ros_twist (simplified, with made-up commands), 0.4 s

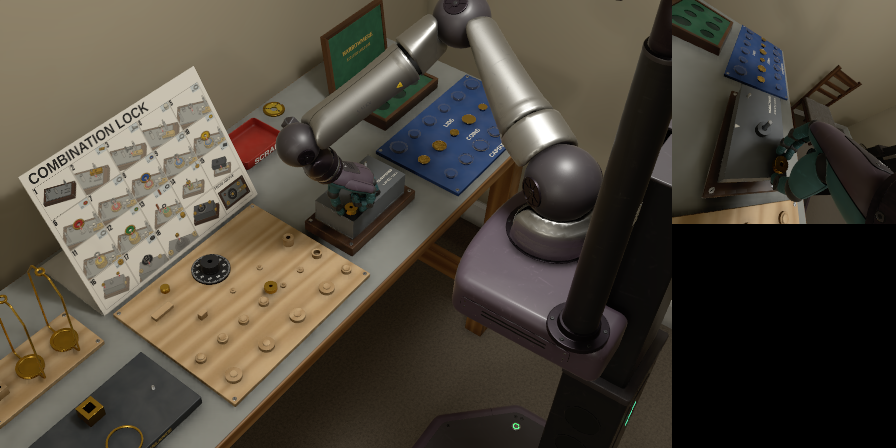R 457 -12 86, 0 1 -100, -48 -88 -1, 27, tips 15 26 124, 24 68 126, 6 68 125, -10 40 66, -21 39 59. Base. Camera -231 985 1272, 41 -57 -71, -81 -59 0

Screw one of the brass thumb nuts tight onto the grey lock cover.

twist: {linear: {x: 0.001, y: 0.000, z: 0.000}, angular: {x: 0.00, y: 0.00, z: 1.92}}
gripper: {position: 0.027}
thumb: {thumb_x: 0.000, thumb_y: 0.000, thumb_z: 0.000}
index: {index_x: 0.000, index_y: 0.000, index_z: 0.000}
middle: {middle_x: 0.000, middle_y: 0.000, middle_z: 0.000}
ring: {ring_x: 0.000, ring_y: 0.000, ring_z: 0.000}
little: {little_x: 0.000, little_y: 0.000, little_z: 0.000}
cmd_vel: {linear: {x: 0.000, y: 0.000}, angular: {z: 0.000}}
